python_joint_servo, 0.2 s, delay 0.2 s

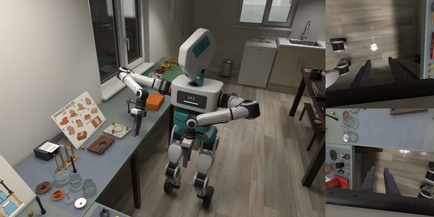R joints 133 64 -124 131 -95 71 -24, 438 -258 230, 42 1 -91, -91 0 -42, 27. L joints 115 27 -115 103 -78 72 -15, 472 106 180, 13 1 -99, 99 8 13, 56. Torso joints 355. Base. Camera 1339 371 1064, -77 -38 -51, -44 90 1
right.servo_j([2.329, 1.111, -2.164, 2.295, -1.664, 1.246, -0.418])
right.gripper.move(0.027)
left.servo_j([2.014, 0.467, -1.999, 1.790, -1.357, 1.254, -0.265])
left.gripper.move(0.056)
torso.move(0.355)
base.move(0.000, 0.000, 0.000)

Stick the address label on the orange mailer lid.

right.servo_j([2.331, 1.115, -2.163, 2.300, -1.665, 1.248, -0.417])
left.servo_j([2.016, 0.468, -1.998, 1.795, -1.358, 1.254, -0.261])
base.move(0.107, 0.002, 0.047)
